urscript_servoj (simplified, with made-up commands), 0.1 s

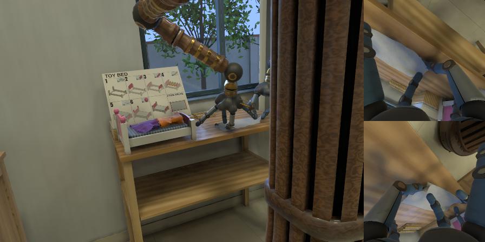R joints 72 72 -108 104 84 -66 -56, 593 -322 795, 1 34 -94, 3 94 34, 23, tips 0 -21 179, 146 0 157, 0 21 179, -144 0 159. L joints 5 91 -128 111 47 -61 112, 570 -104 796, 40 -10 -91, -88 22 -41, 22, tips 0 21 179, 146 0 157, 0 -21 179, -146 0 157. Torso joints 344. Base. Camera -446 514 1144, 90 -34 -26, -37 -92 -8
right: servoj([1.2630, 1.2482, -1.8912, 1.8215, 1.4593, -1.1482, -0.9749])
right: rq_move(225)
right: set_thumb([0.000, -0.021, 0.179])
right: set_index([0.146, 0.000, 0.157])
right: set_middle([0.000, 0.021, 0.179])
right: set_ring([-0.144, 0.000, 0.159])
left: servoj([0.0922, 1.5874, -2.2345, 1.9397, 0.8161, -1.0598, 1.9540])
left: rq_move(226)
left: set_thumb([0.000, 0.021, 0.179])
left: set_index([0.146, 0.000, 0.157])
left: set_middle([0.000, -0.021, 0.179])
left: set_ring([-0.146, 0.000, 0.157])
set_torso([0.344])
set_base([0.000, 0.000, 0.0000])

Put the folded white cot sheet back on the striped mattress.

right: servoj([1.2753, 1.2614, -1.8934, 1.8181, 1.4768, -1.1460, -0.9954])
right: rq_move(227)
right: set_ring([-0.146, 0.000, 0.158])
left: servoj([0.0907, 1.5870, -2.2322, 1.9617, 0.8090, -1.0780, 1.9714])
set_torso([0.345])
set_base([0.000, 0.000, -0.0002])
